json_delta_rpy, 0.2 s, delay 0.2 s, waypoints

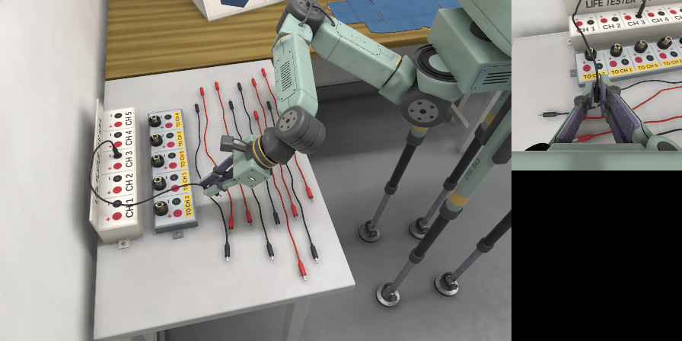R 766 173 90, 71 -7 -70, -10 -99 0, 10. Base. Camera 728 667 772, -7 -61 -79, -99 12 0

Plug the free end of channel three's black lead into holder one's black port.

{"arm": {"position": {"x": 39.9, "y": -8.4, "z": -12.7}, "rotation": {"roll": -0.6, "pitch": -6.5, "yaw": 7.3}, "grip": 0.06}, "base": {"forward": -0.4, "left": 0.0, "turn_left": 0.0}}
